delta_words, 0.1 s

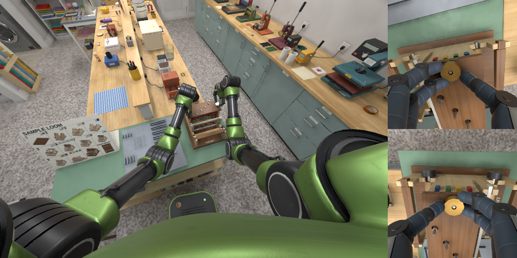R 165 678 624, 0 100 0, 43 0 -90, 19, tips 0 -19 144, 12 16 146, -12 19 146. L -35 676 558, 0 100 -1, -4 1 100, 18, tips 0 19 145, 12 -22 147, -12 -11 146. Base. Camera 899, 0 85 52, 100 0 0

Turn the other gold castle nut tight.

R up 1 ccw 19 open 4t500497500i500502500m500502500 L left 2 away 1 ccw 18 open 4t500502499i500497499m500497500 B500500500
